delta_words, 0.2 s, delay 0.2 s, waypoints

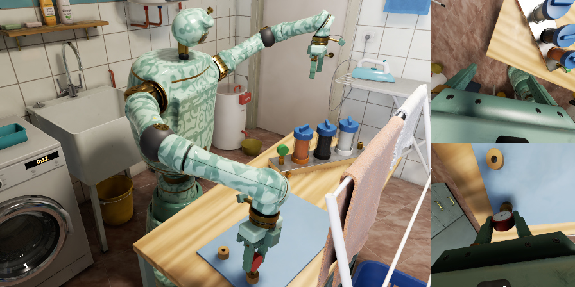R 88 615 530, -13 98 -12, 72 17 68, 42. L 437 371 1342, 0 100 0, -50 0 -86, 110. Base. Camera 1539, 0 47 88, 100 1 0

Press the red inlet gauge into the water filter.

R up 50 away 10 tipaway 0 close 8 L down 1 away 1 tipaway 0 B500500500
